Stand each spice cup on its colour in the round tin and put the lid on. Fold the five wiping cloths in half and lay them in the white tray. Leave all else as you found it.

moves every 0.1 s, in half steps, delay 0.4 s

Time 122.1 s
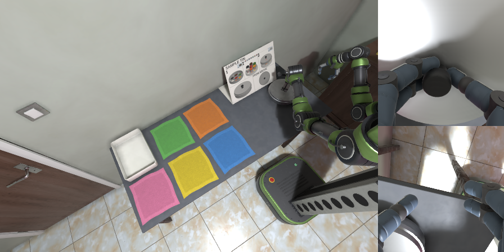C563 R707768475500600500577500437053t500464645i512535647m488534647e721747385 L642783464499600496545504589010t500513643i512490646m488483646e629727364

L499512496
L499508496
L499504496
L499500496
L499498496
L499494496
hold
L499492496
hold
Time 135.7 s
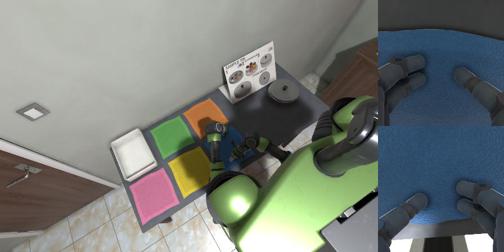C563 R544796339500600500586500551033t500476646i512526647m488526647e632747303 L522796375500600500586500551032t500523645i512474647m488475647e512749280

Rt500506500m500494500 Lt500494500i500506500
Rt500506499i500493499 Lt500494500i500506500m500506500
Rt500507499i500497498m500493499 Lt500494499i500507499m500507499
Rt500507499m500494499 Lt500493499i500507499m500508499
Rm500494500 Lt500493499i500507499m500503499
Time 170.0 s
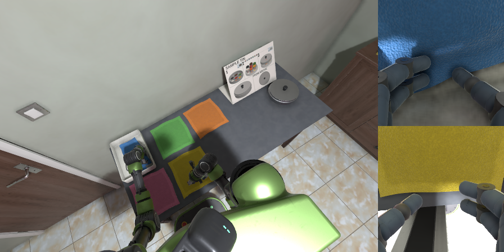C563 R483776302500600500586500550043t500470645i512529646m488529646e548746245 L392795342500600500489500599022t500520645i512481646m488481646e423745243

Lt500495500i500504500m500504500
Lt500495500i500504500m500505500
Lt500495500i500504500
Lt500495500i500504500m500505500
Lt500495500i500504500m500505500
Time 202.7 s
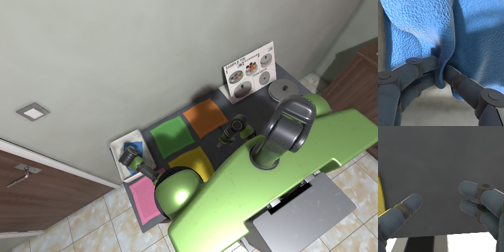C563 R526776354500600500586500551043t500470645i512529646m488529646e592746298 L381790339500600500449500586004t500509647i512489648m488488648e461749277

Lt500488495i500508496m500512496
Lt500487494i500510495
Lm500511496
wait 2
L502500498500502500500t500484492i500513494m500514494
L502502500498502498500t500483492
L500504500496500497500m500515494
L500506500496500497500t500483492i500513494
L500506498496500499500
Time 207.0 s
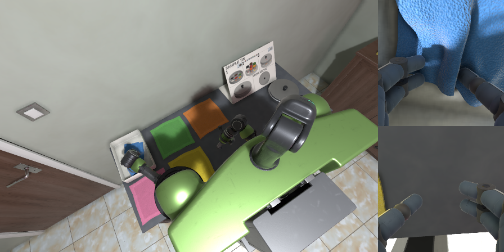C563 R526776354500600500586500551043t500470645i512529646m488529646e592746298 L385793333504600493450508586037t500528645i512474647m488474647e463749275

L498500502504500503500
L498502502
L498500502504500503500
L500500502504500503500
L500500502504500503500
L500502502
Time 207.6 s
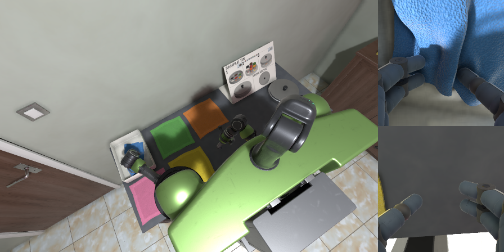C563 R526776354500600500586500551043t500470645i512529646m488529646e592746298 L385793333503600495449506586037t500528645i512474647m488474647e464750275

L500502502502500500500
L500504500502500500500
L500504500
L500504498
L500504500t500499500
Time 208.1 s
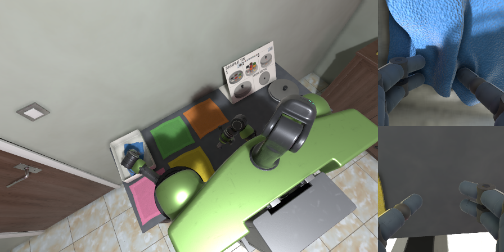C563 R526776354500600500586500551043t500470645i512529646m488529646e592746298 L384793334501600497449503586037t500528645i512474647m488474647e464750274

L498504502
L495502507
L494500509t500500501
L494500511t500501501
L494502511
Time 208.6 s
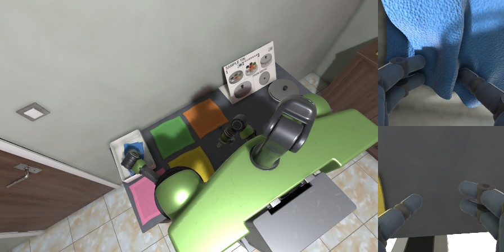C563 R526776354500600500586500551043t500470645i512529646m488529646e592746298 L384794334501600498449503586036t500527645i512474647m488474647e464750274

L494502509
L494502509i500501500
L492500511t500502501
L492500511
L494502511t500503500
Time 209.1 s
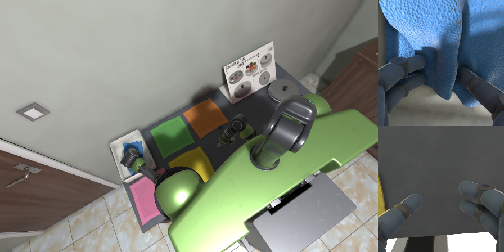C563 R526776354500600500586500551043t500470645i512529646m488529646e592746298 L383794337501600498449503586035t500526646i512474647m488474647e462749275

L497502508
Lm500501500
hold
hold
L503500496t500506500i500496500m500496500
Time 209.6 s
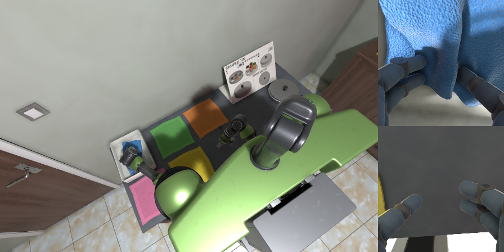C563 R526776354500600500586500551043t500470645i512529646m488529646e592746298 L381794339501600498449503586036t500527646i512474647m488474647e460749277

L505502495502500502500t500516500i500486500m500485500
L506502491t500523499i500478499m500478499
L506502491t500522499i500478499m500478499
L506500491t500517498i500483498m500483498
L506500491t500510499i500489499m500489499
L506500491t500495501i500503501m500504501
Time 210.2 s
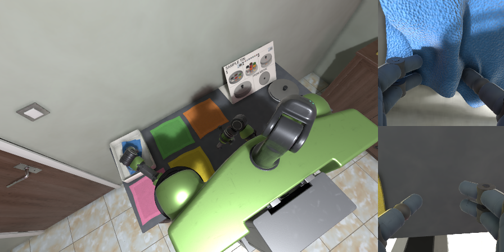C563 R526776354500600500586500551043t500470645i512529646m488529646e592746298 L381794339501600498449502586051t500536645i512467647m488467647e460749277

L506498491t500481501i500516501m500516501
L506498491t500470498i500525499m500525499
L506500491t500469495i500525497m500525497
L506500491t500478495i500519497m500519497
L506500491t500490499i500511499m500511499
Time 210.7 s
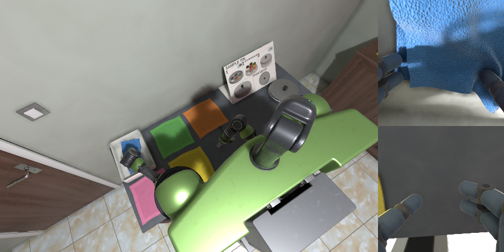C563 R525776354500600500586500551043t500470645i512529646m488529646e592746298 L382795337500600499449501586077t500548645i512454646m488454646e462749276

Lt500498502i500505501m500505501
Lt500502503
Lm500501501
Lt500502501i500501501m500500501
Lt500502501i500500501
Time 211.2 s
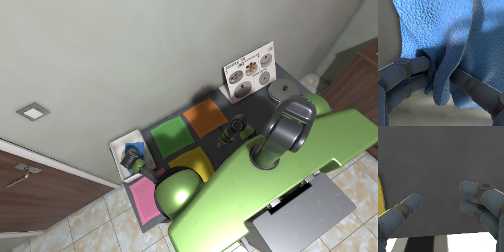C563 R526776354500600500586500551043t500470645i512529646m488529646e592746298 L383795335500600499449501586022t500518641i512479644m488479644e463749275

hold
Lt500502501
Lm500500501
L500498498t500502501i500499500m500498501
L500496500t500506501i500494501m500494501
Lt500511501i500490501m500490500
L500494500t500511500i500489500m500489500
L502494498t500509500
L502494498t500506500
L502494498
Lt500501500
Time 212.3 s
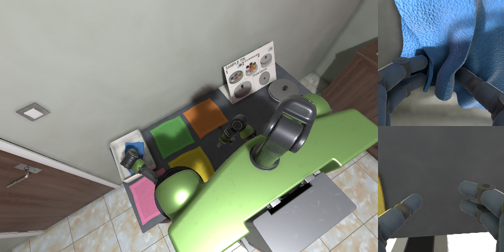C563 R526776354500600500586500551043t500470645i512529646m488529646e592746298 L383794335500600499449501586035t500527645i512475647m488475647e463749275

Lt500499500
hold
hold
L503490496502500500500
L505480493
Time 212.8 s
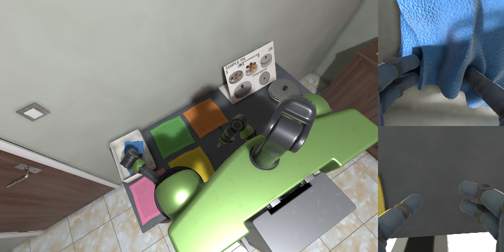C563 R526776354500600500586500551043t500470645i512529646m488529646e592746298 L383793335500600498449502586051t500535645i512467646m488467647e463749275

L505472493
L505468495502502500500
L502462502502504500500
L496460510502508500500
L490464523500512500500
L484476534500516500500
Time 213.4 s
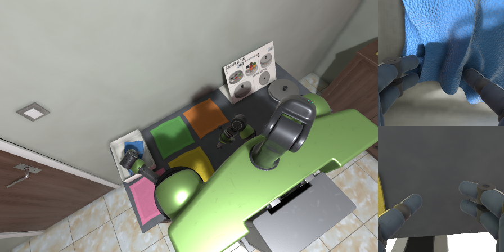C563 R526776354500600500586500551043t500470645i512529646m488529646e592746298 L383790334500600499449501586051t500535645i512467646m488467647e464750274

L480486547500518500500
L478492551500518500500
L484496538500514500500
L493498519
hold
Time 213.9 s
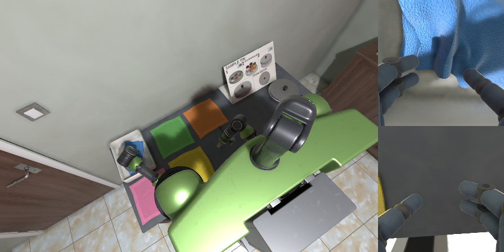C563 R526776354500600500586500551043t500470645i512529646m488529646e592746298 L382784338500600500455500589051t500535645i512467646m488467647e460749277

hold
hold
hold
L491498521502506500500t500492500i500508500m500505500
L483498540502514500500t500489500i500510500
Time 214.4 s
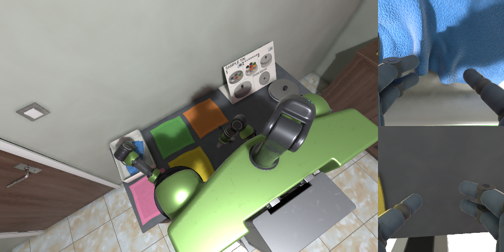C563 R525776354500600500586500551043t500470645i512529646m488529646e592746298 L378783345500600500463501593051t500535645i512467646m488467647e454747281

L477500555500520500500t500495500i500505500m500505500
L477502557500520502500t500495500i500505500m500505500
L480508549500518500500m500505500
L483512540500514500500t500499500i500501500m500501500
L487520528498510500500t500494498i500505499m500505499
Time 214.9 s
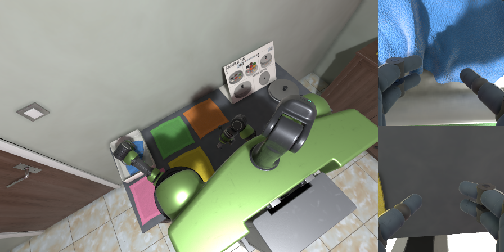C563 R526776354500600500586500551043t500470645i512529646m488529646e592746298 L377783349500600500468500595037t500527645i512474646m488471647e450745285

L490524525498508500500t500498500i500501500m500502500
L493528519498506500500t500494499i500504499m500505499
L496526514500506500500t500503501i500498500m500500501
L499524508t500503501i500498501
L499520504i500498501
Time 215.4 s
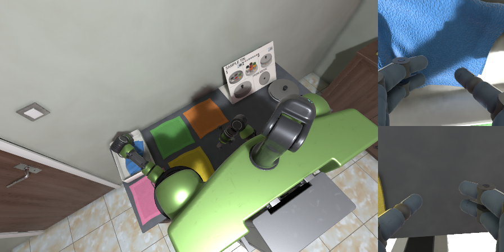C563 R525776354500600500586500551043t500470645i512529646m488529646e592746298 L373786358500600499478501598030t500524645i512477646m488475646e445741290

L500516500
L502514498
L502510498
L502508500
L502506500
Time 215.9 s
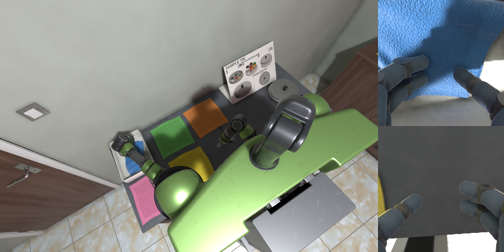C563 R525776354500600500586500551043t500470645i512529646m488529646e592746298 L371791361501600498482502598029t500524645i512477647m488477647e443740292

L502506500
Lm500500499
hold
L500500500500498500500
Lt500501500
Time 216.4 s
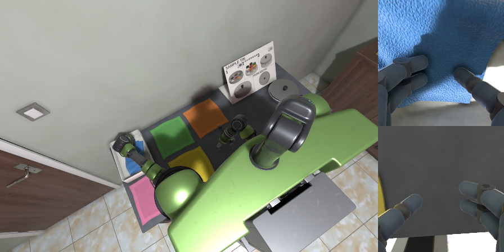C563 R526776354500600500586500551043t500470645i512529646m488529646e592746298 L371794361501600499482501598030t500524646i512477647m488477647e443740292

hold
L500502500500498502500
hold
L500500500500498500500
L500500498500498500500m500501501
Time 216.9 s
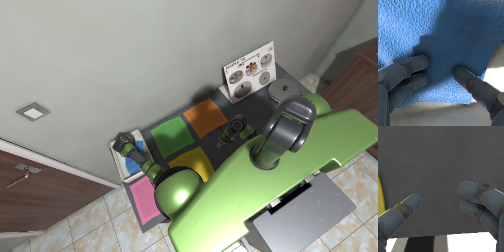C563 R526776354500600500586500551043t500470645i512529646m488529646e592746298 L371794361501600499481502598030t500524645i512477647m488477646e443740292

hold
L500500498500498500500
L500500500
L500500500500498500500
Lt500501501
